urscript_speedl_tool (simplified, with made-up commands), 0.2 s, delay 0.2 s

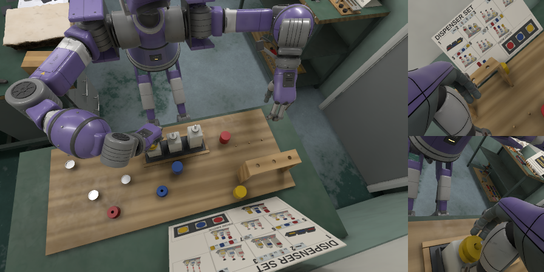R -143 654 272, 1 100 1, 45 -1 89, 46, tips 15 16 125, 24 77 126, 6 78 126, -10 40 66. L 253 526 357, 0 100 0, -9 0 100, 50, tips 15 -14 124, 23 -80 126, 7 -80 125, -10 -40 66. Base. Camera 766, 6 90 42, 100 -7 0

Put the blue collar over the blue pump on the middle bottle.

right: speedl(in_tool([0.000, 0.000, 0.000, 0.00, 0.00, 0.00]), a=5)
right: rq_move(140)
right: set_thumb([0.000, 0.010, 0.000])
right: set_index([0.000, -0.009, 0.000])
right: set_middle([0.000, -0.010, 0.000])
right: set_ring([0.000, 0.000, 0.000])
left: speedl(in_tool([0.000, 0.000, 0.000, 0.00, 0.00, 0.00]), a=5)
left: rq_move(121)
left: set_thumb([0.000, 0.000, 0.000])
left: set_index([0.000, 0.000, 0.000])
left: set_middle([0.000, 0.000, 0.000])
left: set_ring([0.000, 0.000, 0.000])
set_base([0.000, 0.000, 0.00])
